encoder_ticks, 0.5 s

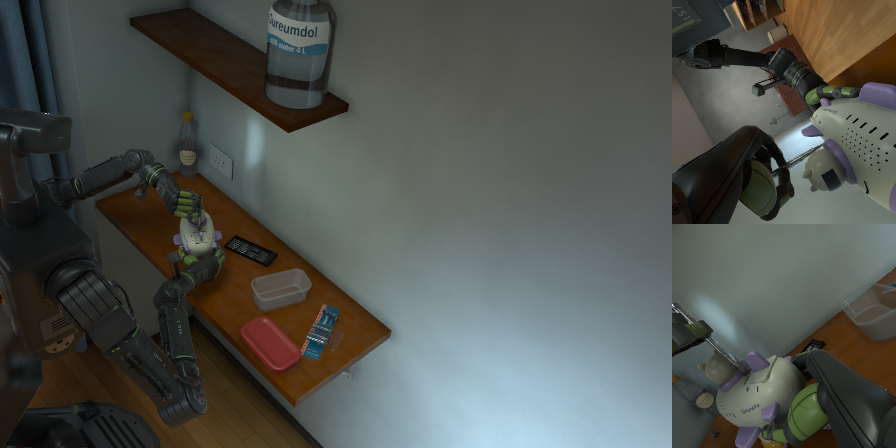R joints 20 30 -59 117 -32 -43 149, 463 20 81, 44 88 -20, 89 -45 -1, 73, tips 15 3 125, 22 92 126, 4 90 125, -12 85 121, -28 104 102. L joints 37 33 -29 114 93 -57 -117, 478 22 219, 74 -63 -24, 66 75 7, 0, tips 18 -39 105, 19 -55 107, 6 -45 62, -10 -44 55, -22 -42 50. Torso joints 399. Base. Camera -292 -1062 1271, 61 49 -62, 71 -70 14
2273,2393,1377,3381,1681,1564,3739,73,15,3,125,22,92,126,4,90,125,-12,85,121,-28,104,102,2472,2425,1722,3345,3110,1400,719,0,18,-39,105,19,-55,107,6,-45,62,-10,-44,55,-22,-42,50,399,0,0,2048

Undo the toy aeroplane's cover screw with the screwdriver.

2272,2393,1377,3382,1679,1564,3739,58,19,57,112,20,55,122,6,70,122,-12,85,121,-28,105,101,2546,2367,1723,3141,3347,1171,462,0,22,-61,90,26,-29,82,6,-45,63,-10,-44,55,-21,-42,51,399,0,0,2048
